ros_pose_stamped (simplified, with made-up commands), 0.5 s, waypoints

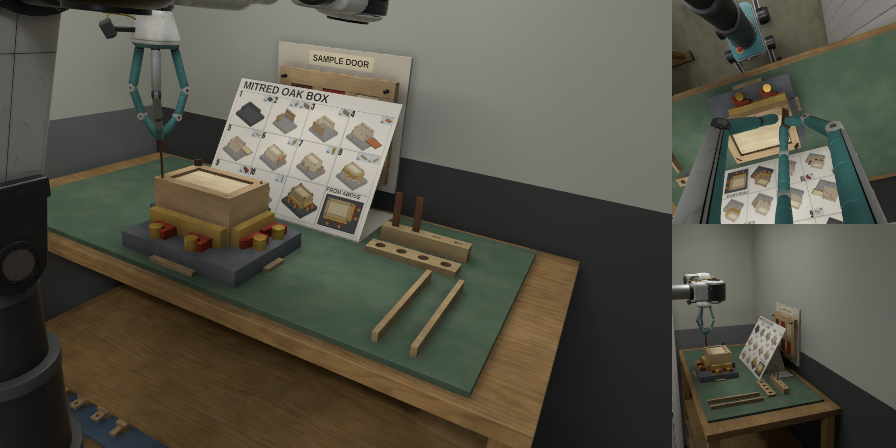R 416 164 224, -2 0 -100, 73 68 -1, 8, tips 0 -17 199, 6 3 200, -6 3 200. Base. Camera -257 -544 456, 82 41 -39, 48 -88 8
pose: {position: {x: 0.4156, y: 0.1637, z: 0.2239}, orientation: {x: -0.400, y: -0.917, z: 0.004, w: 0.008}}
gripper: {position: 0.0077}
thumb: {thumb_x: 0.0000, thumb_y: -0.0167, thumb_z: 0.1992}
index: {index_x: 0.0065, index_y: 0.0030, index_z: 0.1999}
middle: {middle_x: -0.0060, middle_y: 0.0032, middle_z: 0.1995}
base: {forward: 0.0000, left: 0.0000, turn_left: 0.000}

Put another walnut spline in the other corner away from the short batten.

pose: {position: {x: 0.4156, y: 0.1644, z: 0.1651}, orientation: {x: -0.400, y: -0.917, z: 0.003, w: 0.008}}
gripper: {position: 0.0000}
thumb: {thumb_x: 0.0000, thumb_y: -0.0172, thumb_z: 0.1992}
index: {index_x: -0.0017, index_y: 0.0018, index_z: 0.1971}
middle: {middle_x: 0.0019, middle_y: 0.0025, middle_z: 0.1968}
base: {forward: -0.0001, left: 0.0001, turn_left: 0.000}
